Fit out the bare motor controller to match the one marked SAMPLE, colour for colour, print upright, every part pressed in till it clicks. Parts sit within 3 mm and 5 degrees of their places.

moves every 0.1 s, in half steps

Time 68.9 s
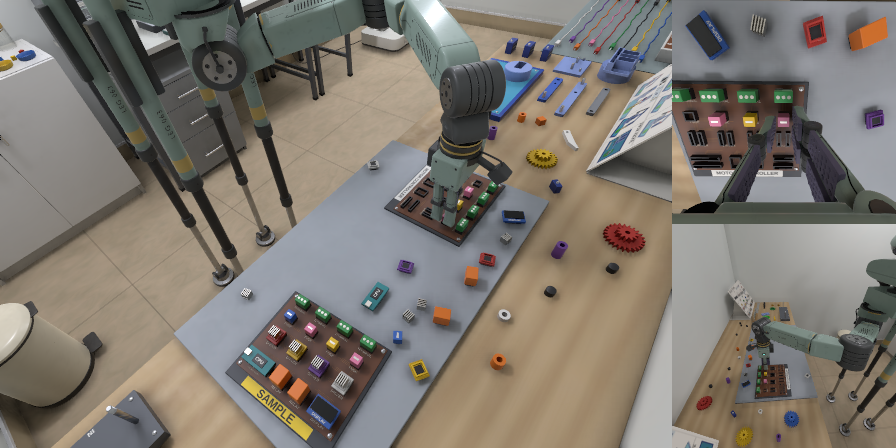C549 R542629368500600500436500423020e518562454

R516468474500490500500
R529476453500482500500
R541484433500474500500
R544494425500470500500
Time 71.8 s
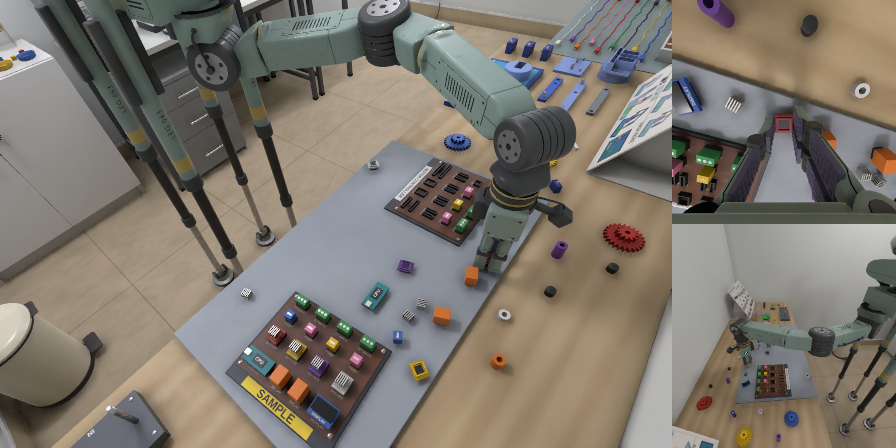C549 R556634344500600500462500407021e518568426

hold
hold
hold
R500490500
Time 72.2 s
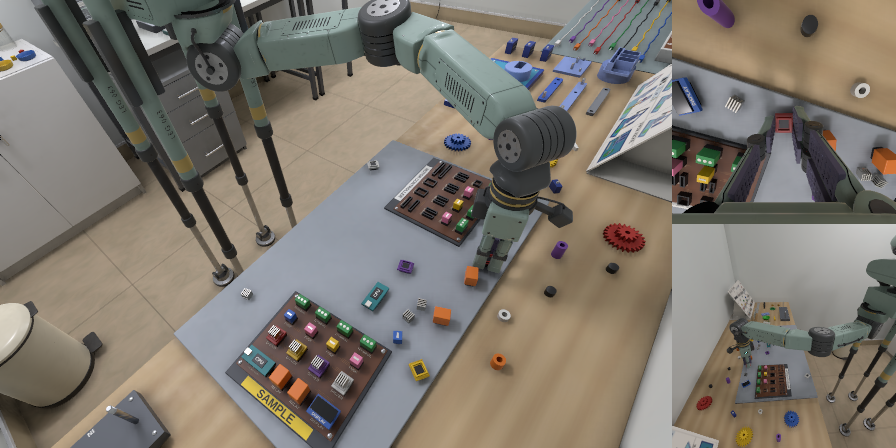C549 R556634345500600500462500407021e518568426

R500478500
R500464503
R500458508500502500500
R499460525500504500500
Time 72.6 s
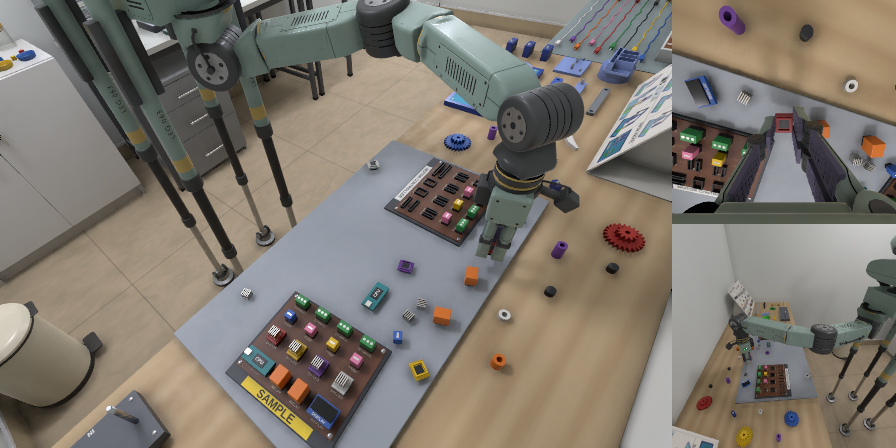C549 R556626346500600500462500408021e517564427

R500464547500508500500
R501476574500512500500
R502490592501514501500
R502498600500516503500e503500596
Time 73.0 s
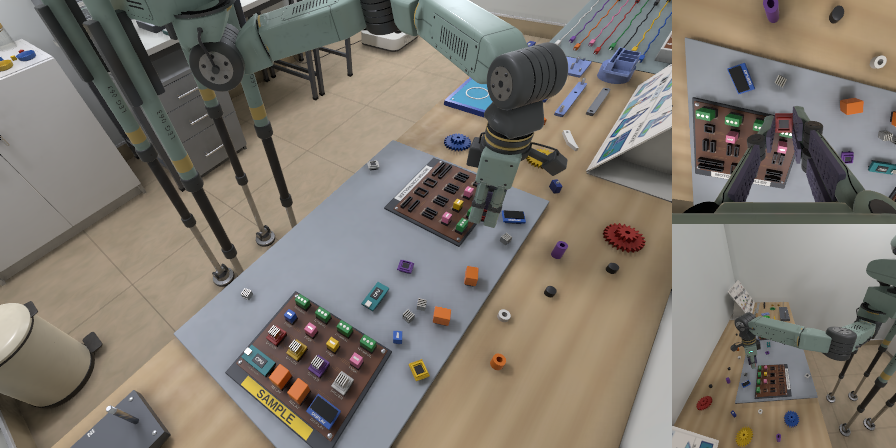C549 R556621363501600500453500412021e518560442

R500500602500518503500
R500502602501518501500
R502502603501516501500
R502502600501516501500
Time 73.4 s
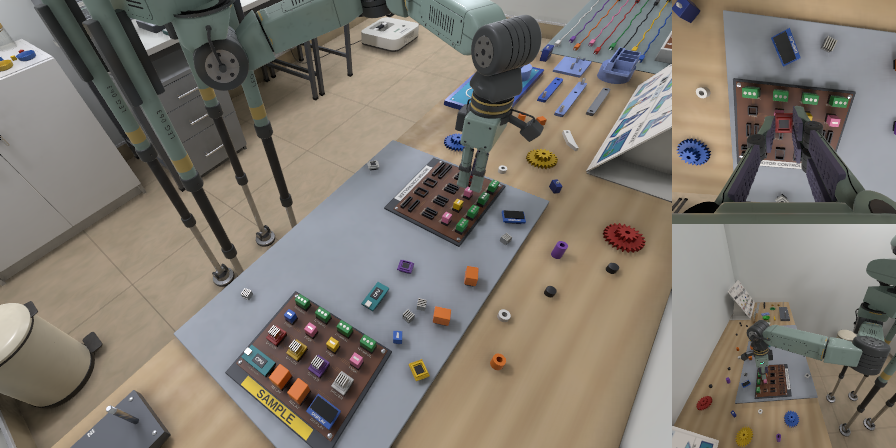C549 R556621385500600500442500418021e516560464

R501502591501516501500
R501508568501512501500
R502516548501508501500
R501518524
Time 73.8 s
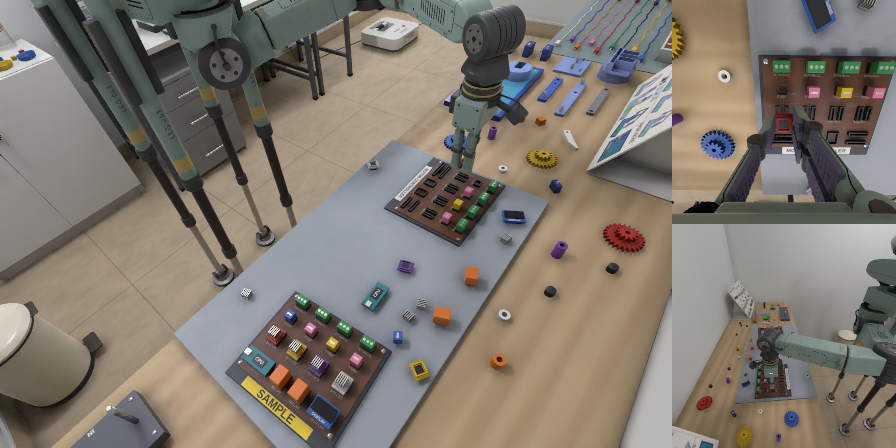C549 R556624399500600500436500423021e512560477

R500514508
hold
R500502500
hold
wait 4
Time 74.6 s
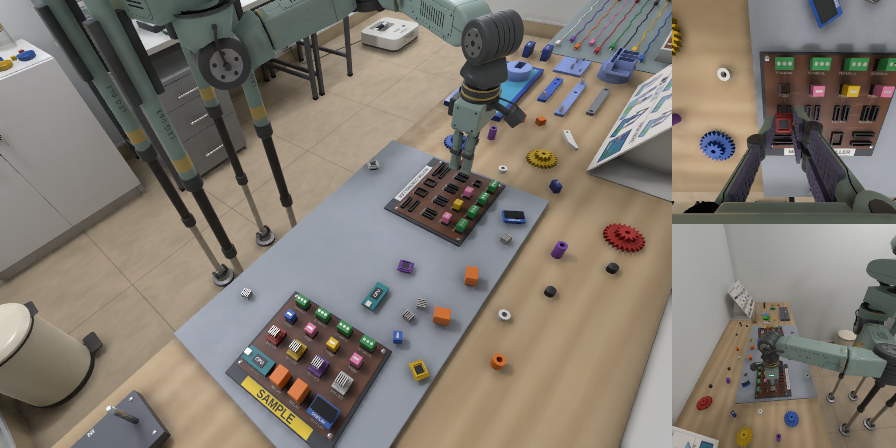C549 R556625399500600500436500423021e512561478

R501510499
R503520497
R500520497
R500516500499500499500
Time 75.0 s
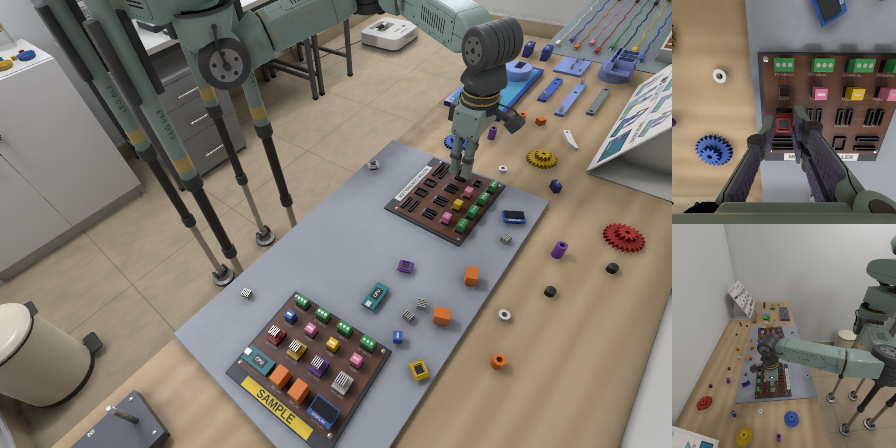C549 R557628399499600500436500423021e513563477

R500516500
R500516500
R500514500
R500516500
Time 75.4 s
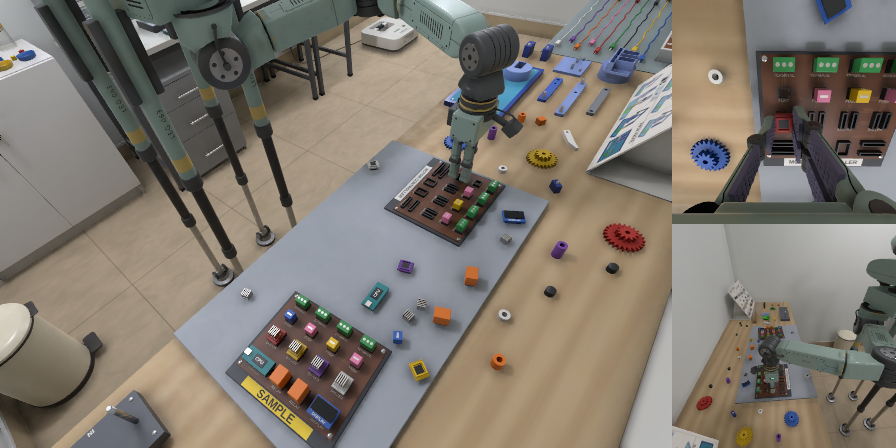C549 R557630399500600500436500423021e513564478

R500522500
R500526500
R500524500
R500518500
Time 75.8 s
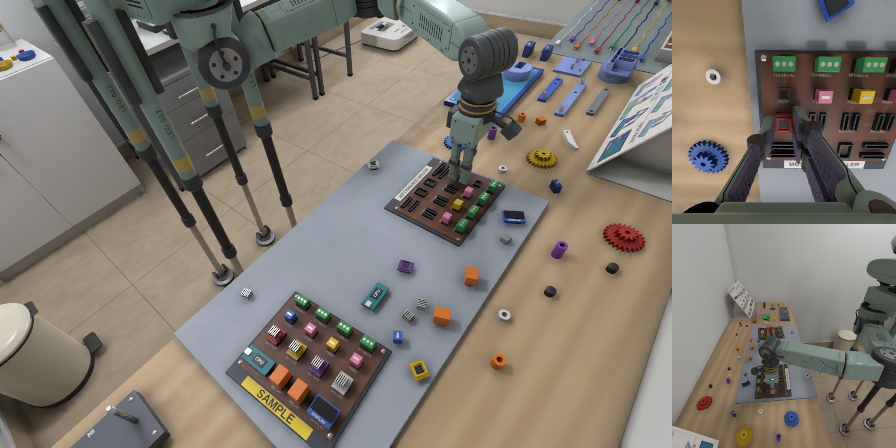C549 R556632399500600500436500423021e513565478

R500510500
R500502500
R500500500
hold
hold
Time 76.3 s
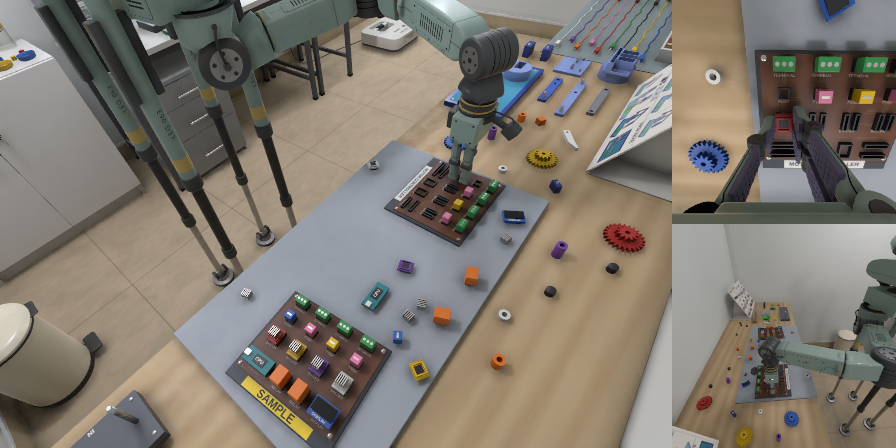C549 R557632399500600500436500423021e513564478

R500498500500500500510
R500498500500500500506
hold
hold
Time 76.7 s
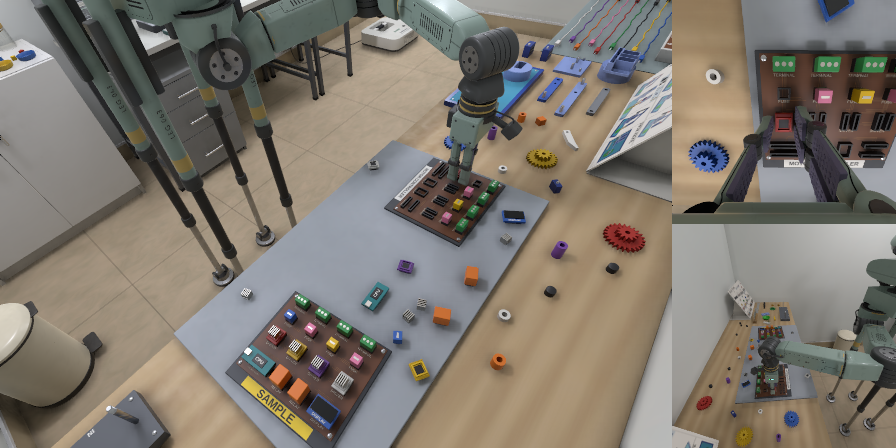C549 R556632399500600500436500423027e513564477

R500496500
R500484500
R496472501500498500507
R487464504500494500500
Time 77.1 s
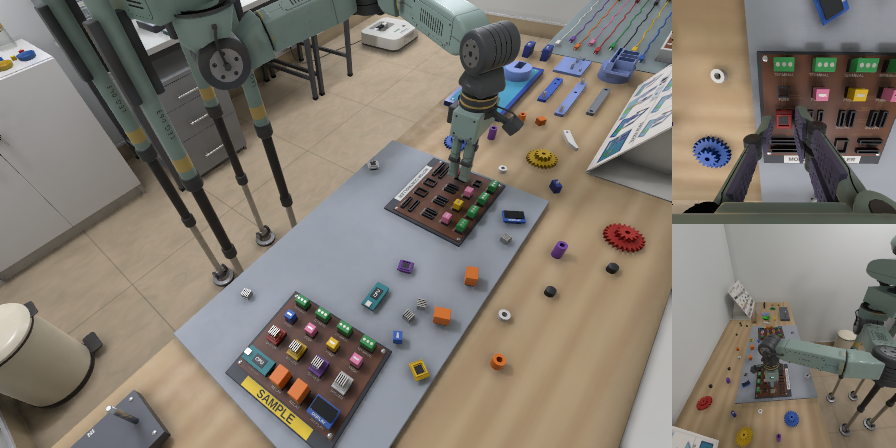C549 R556628399500600500436500423028e513562478

R469466511500486500500
R449476519500476500500
R434488524500468500500
R427496525501464501500
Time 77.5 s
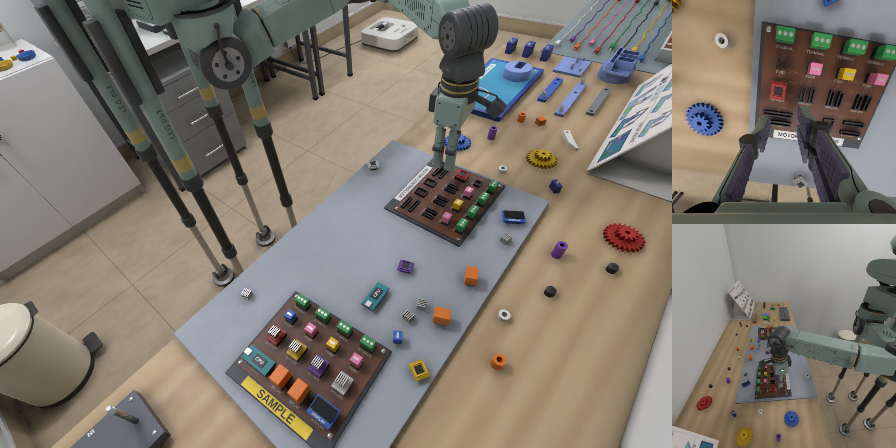C549 R546623403501600500450500413034e508557485

R424500528500464503500
R424500528499464501500
R423500529500462500500e468488542
R423500526500462503500e469488537
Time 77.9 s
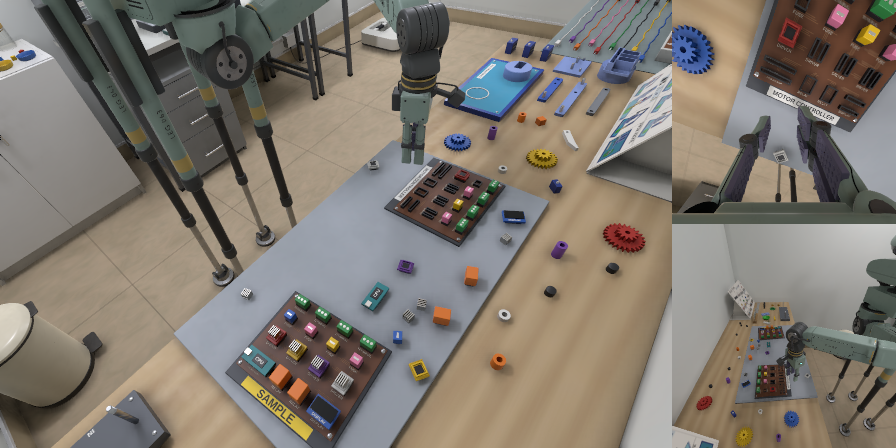C549 R529623409501600500476500403034e501553494

R423502526500464503500e468484533
R426502526501464501500
R436506522500470503500
R453514517500478503500
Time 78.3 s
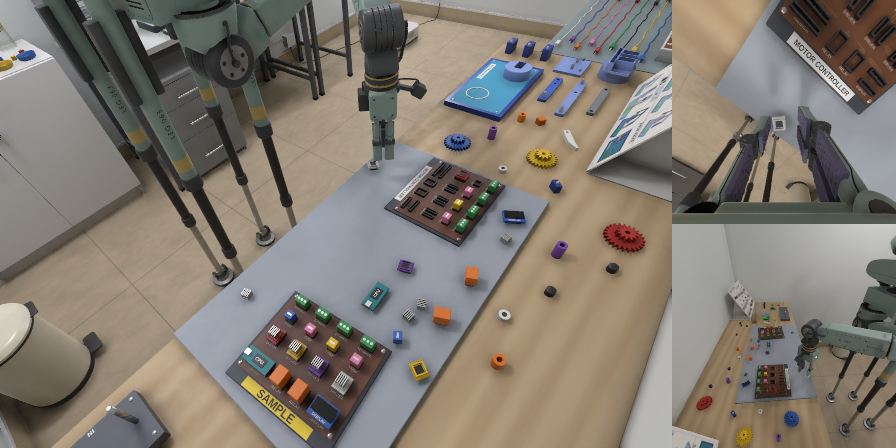C549 R513623414500600500502500400034e494550501

R470520512501484501500
R487520504
R497514500
hold
